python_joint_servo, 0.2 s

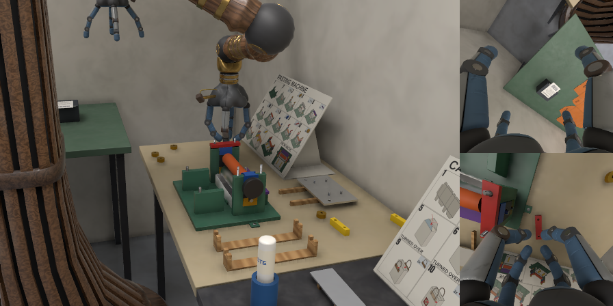R joints 27 63 -112 107 57 -79 24, 493 19 123, 0 0 -100, 43 90 0, 34, tips 0 -28 179, 26 0 179, 0 26 178, -27 0 178. L joints 14 93 100 130 -86 -80 -54, 204 661 382, 0 0 -100, 0 -100 0, 195, tips 0 110 179, 110 0 179, 0 -110 179, -110 0 179. Torso joints 545. Base. Camera 51 -1338 605, 30 89 -35, 95 -31 2
right.servo_j([0.468, 1.100, -1.956, 1.874, 0.994, -1.384, 0.425])
right.gripper.move(0.034)
right.move_thumb(0.000, -0.028, 0.179)
right.move_index(0.026, 0.000, 0.179)
right.move_middle(0.000, 0.026, 0.178)
right.move_ring(-0.027, 0.000, 0.178)
left.servo_j([0.243, 1.626, 1.748, 2.271, -1.498, -1.401, -0.946])
left.gripper.move(0.195)
left.move_thumb(0.000, 0.110, 0.179)
left.move_index(0.110, 0.000, 0.179)
left.move_middle(0.000, -0.110, 0.179)
left.move_ring(-0.110, 0.000, 0.179)
torso.move(0.545)
base.move(0.000, 0.000, 0.000)

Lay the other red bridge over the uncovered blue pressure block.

right.servo_j([0.454, 1.072, -1.971, 1.817, 0.972, -1.353, 0.398])
right.gripper.move(0.054)
right.move_thumb(0.000, -0.037, 0.179)
right.move_index(0.037, 0.000, 0.179)
right.move_middle(0.000, 0.037, 0.179)
right.move_ring(-0.036, 0.000, 0.179)
